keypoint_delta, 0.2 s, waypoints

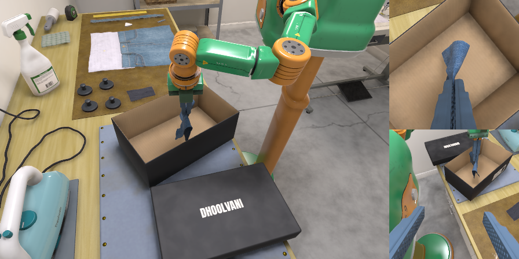R 134 195 879, -7 68 -73, -98 8 17, 80. L -8 452 497, 1 96 29, 100 -3 6, 2. Camera 583, 2 73 68, 100 -3 0

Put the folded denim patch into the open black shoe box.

R500500500 L488542500516498499525501500
